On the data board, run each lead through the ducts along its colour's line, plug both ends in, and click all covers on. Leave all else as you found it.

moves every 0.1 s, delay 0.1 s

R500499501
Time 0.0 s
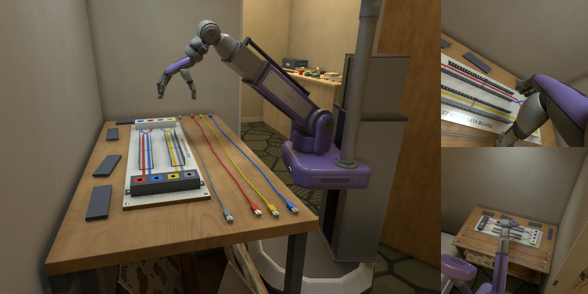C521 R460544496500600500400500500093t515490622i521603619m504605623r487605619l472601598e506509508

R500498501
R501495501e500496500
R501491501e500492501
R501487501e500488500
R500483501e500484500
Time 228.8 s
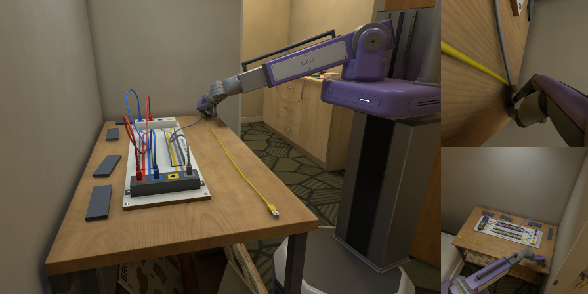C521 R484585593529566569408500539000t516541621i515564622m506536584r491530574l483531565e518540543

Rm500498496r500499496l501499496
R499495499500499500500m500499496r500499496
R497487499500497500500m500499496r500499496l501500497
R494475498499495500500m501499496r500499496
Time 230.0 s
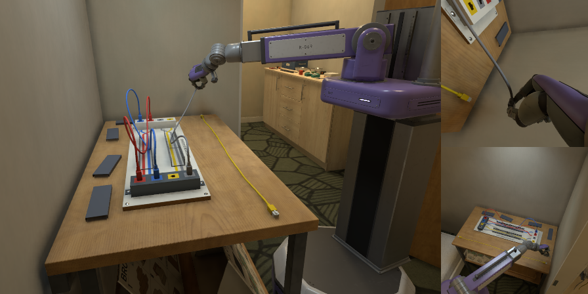C521 R472548590510569571401501513000t516542621i515564622m507533573r492528564l483531556e519509546

R485446496498488500500
R485447496499489500500
R485447496499489501500
R483446496498489501500
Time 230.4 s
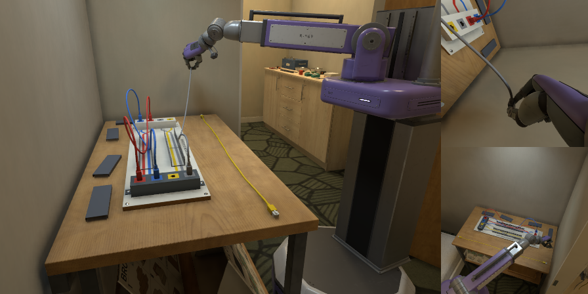C521 R465526588498571570400501496000t516542621i515564622m507533571r492529564l483531556e518490548

R481448495498489500500
R475452494498490500500
R467458492497492500500
R459467490497494500500
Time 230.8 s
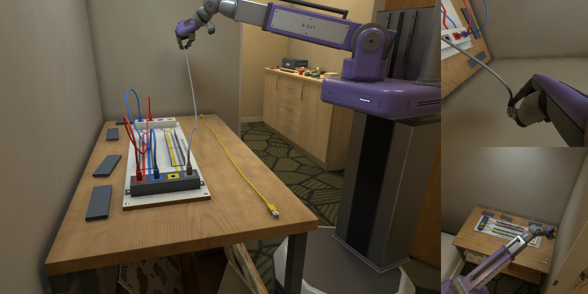C521 R456505585487573567402500481000t516542621i515564622m507533571r492529564l483531556e512471552

R452476488497497500500
R450488486496499500500
R451499485494499499500
R464516483491499499500
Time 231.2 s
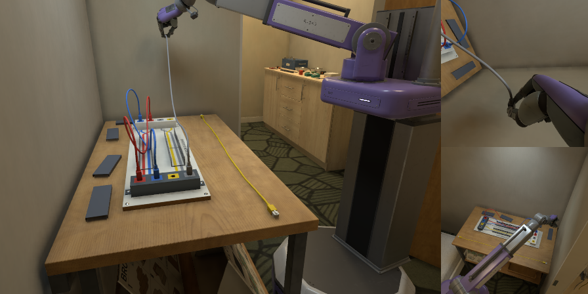C521 R437495581485576563403500476000t516542621i515564622m507533571r492529564l483531556e494461552

R483535483489500498500
R499544484489500498500
R505542486489500498500
R506532489491500498500
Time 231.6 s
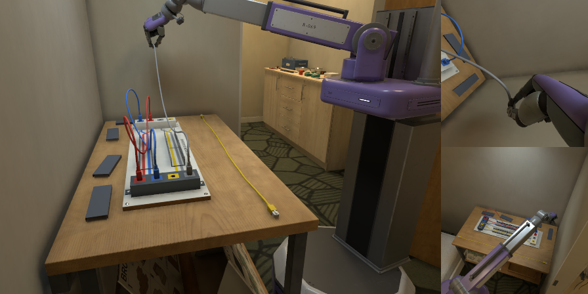C521 R428507573487585552403500476000t516542621i515564622m507533571r492529564l483531556e484468551

R504520494494500499500
R502509497
R502503499
Rt502517492
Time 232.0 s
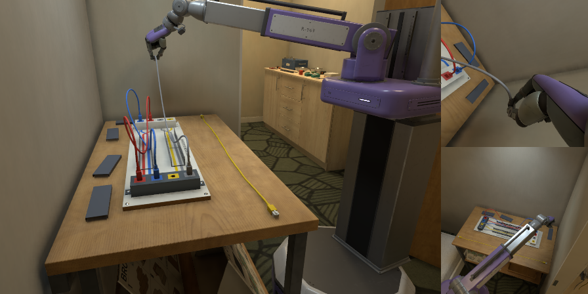C521 R429517570488589544403499476000t516542621i515564622m507533571r492529564l483531556e485475551

R501499500
hold
R500499500
R494500498499500499500
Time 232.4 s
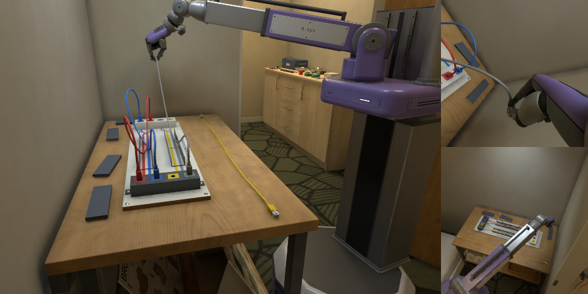C521 R429517570488589544403499476000t516542621i515564622m507533571r492529564l483531556e485475551

R488502496497500499500
R486509493493500498500
R489516490489500497500
R496523488486500496500
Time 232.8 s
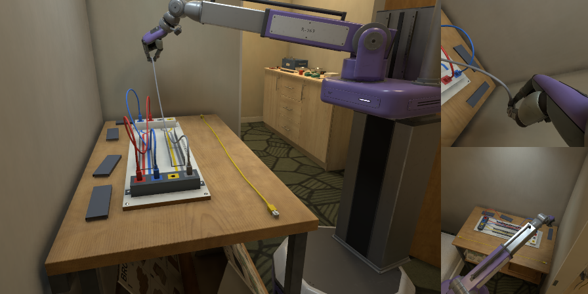C521 R425519568490591540403500476000t516542621i515564622m507533571r492529564l483531556e480476552

R503528488484500496500
R506530488482500496500
R507529487482500496500
R507527488482500496500
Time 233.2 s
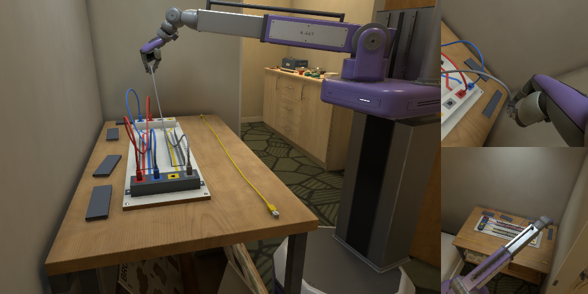C521 R425531562496598519403500476000t516542621i515564622m507533571r492529564l483531556e477483556

R507524489482500496500t501516493
R507522490482500496500
R507520491482500495500
R507520491482500495500
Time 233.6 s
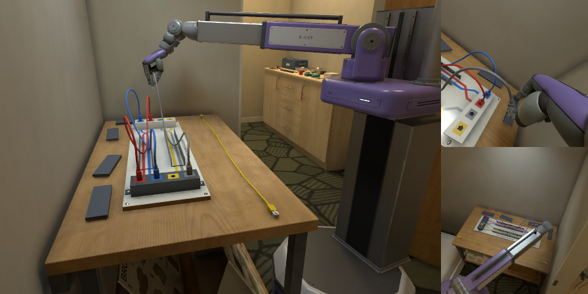C521 R428542556502600493403500476000t515542621i515564622m507533571r492529564l483531556e477493562

R507521490482500496500
R508524490482500496500
R508526490482499496500
R507528490482499497500
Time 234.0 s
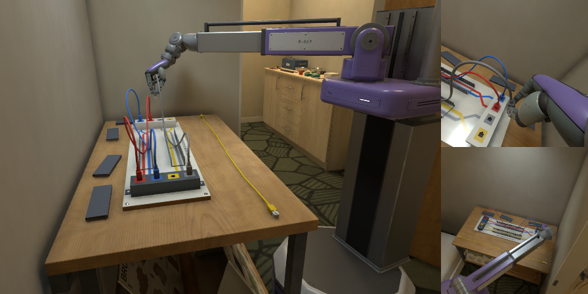C521 R431551552508594468403500475000t515542621i515564622m507533571r492529564l483531556e476504569

R508530490483499498500
R508529491484500498500
R506524492487500498500
R504516494491500499500
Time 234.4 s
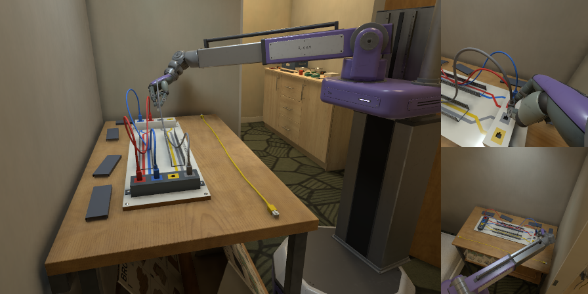C521 R434563547512583446403498475000t515542621i515564622m507533571r492529564l483531556e477521574

R503509497495499499500
hold
R501500499
hold
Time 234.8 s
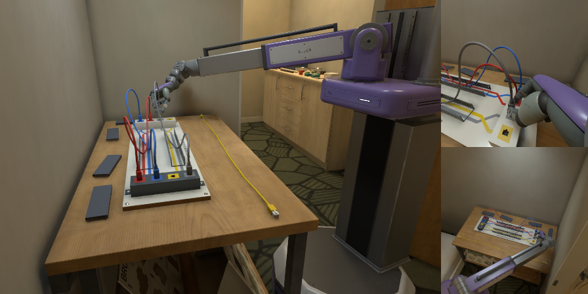C521 R435568545514578439403497474000t515542621i515564622m507533571r492529564l483531556e477527576

hold
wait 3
R501501501500502500500
R501502501500503500500
R501503500
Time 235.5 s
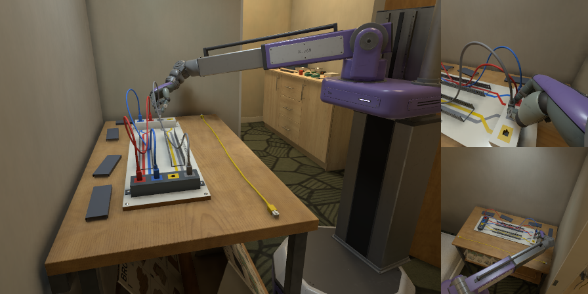C521 R435568545513578439403497475000t515542621i515564622m507533571r492529564l483531556e477528575

R501502500500501500500
R501502500
R501502500
R501504500
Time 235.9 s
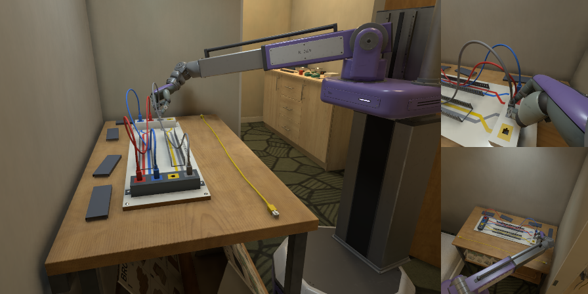C521 R435569545512578439403497477000t515542621i515564622m507533571r492529564l483531556e478529575

R500504500
hold
hold
R501500499
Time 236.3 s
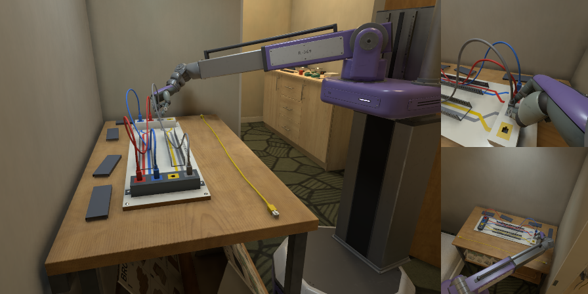C521 R435571545512578439403497477000t515542621i515564622m507533571r492529564l483531556e478530575

Rt503516493
hold
hold
R501502500t503524487i505472490l501500502
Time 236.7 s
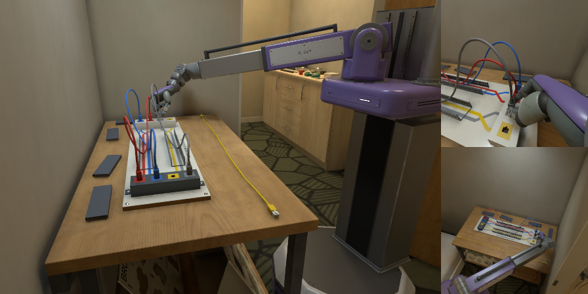C521 R435571545512578439403497477000t516542622i515564622m507533571r492529564l483531556e478530575

R501505500t504529484i506467487l501500501
R501507500t504529483
R500508500
R500508499t503529483
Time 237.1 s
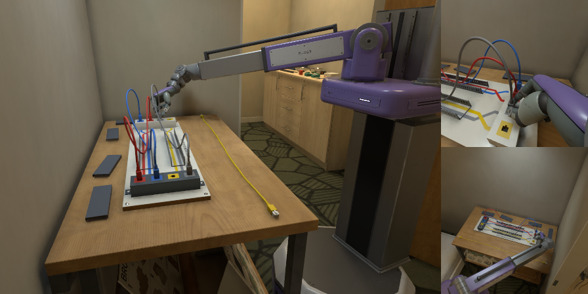C521 R435572545512578438403497477000t517542621i516563622m507533571r492529564l483531556e478532575

R501509499
R501510499
R500510499
R500511499501500500500t501528484i505467486
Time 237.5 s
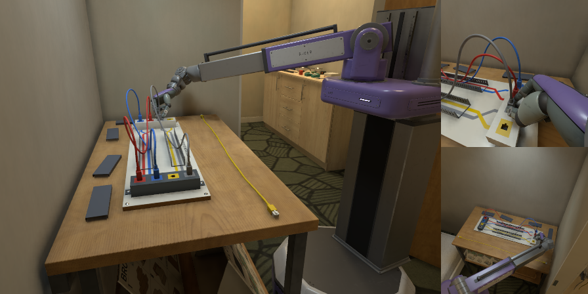C521 R435574545512578438403496477000t518542621i516564622m507533571r492529564l483531556e478533576

R500512499t502531482i505467487
hold
hold
hold
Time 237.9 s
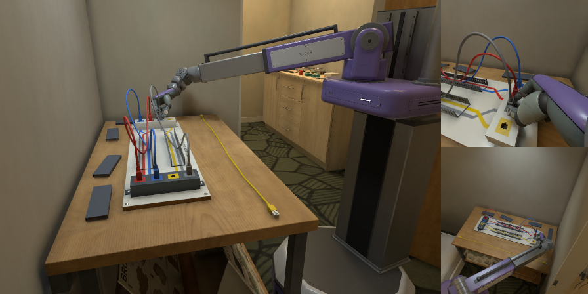C521 R435575545511578438403495477000t520543621i517564623m507533570r492529564l483531556e478534576

hold
R500505498t500516492i502482495r500500499
R500501498t499500500i501500500r500500501
R500498498t500499500i500501500r499500500
R500497498r500500499
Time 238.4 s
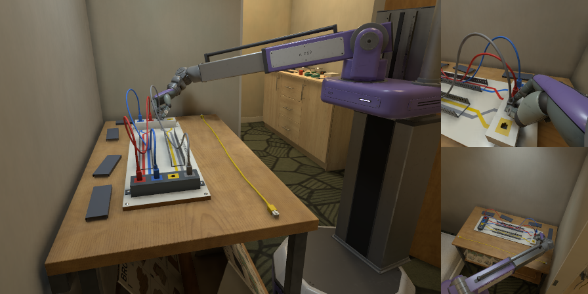C521 R435574545511578438403496477000t520541621i518565623m507533570r492529565l483531556e478534576

R500497499t500500499i499500500r500500499
Rt501500499i500501500
Rt501497499i500504500
R501498500i500503500
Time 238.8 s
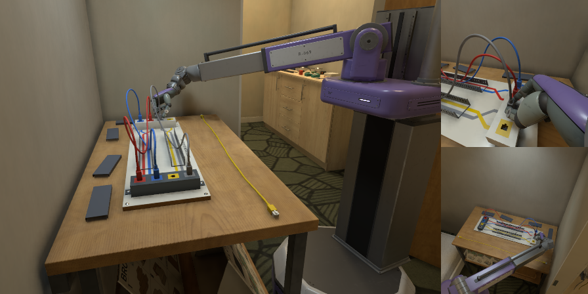C521 R435574545512578439403497477000t519539621i517566623m507533570r492529565l483531557e478533575

R500492502502500500500i500502500
R500485505504500499500t499496501i499499500m500500505r500500503l500499503
R501478509508500500500t497494501i499498500m500502509r499501505l499500505
R504476513511500501500t496494501i499497500m500502508r499501506l500500506
